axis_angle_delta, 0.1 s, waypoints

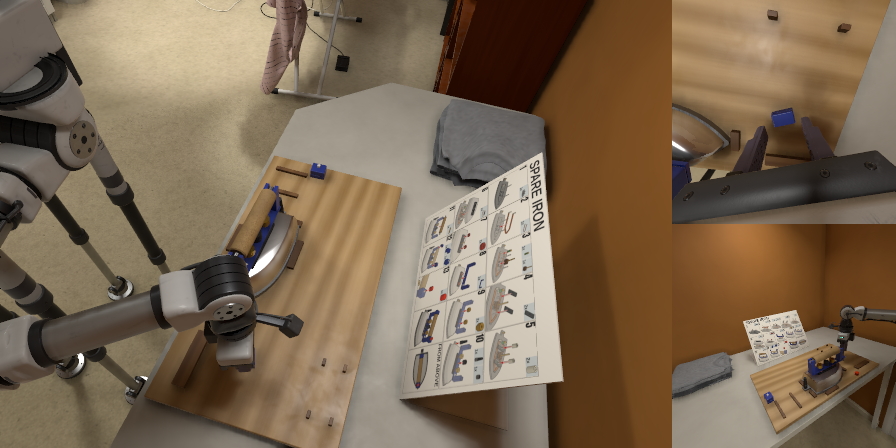R 623 -176 71, 1 0 -100, 36 -93 0, 47. Base. Camera 786 -374 752, -10 59 -80, 96 27 7

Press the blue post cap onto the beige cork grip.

position: 0.1 0.1 -3.0; rotation: -0.14 -0.97 -0.18 0.1
base: 0.0 0.0 0.0
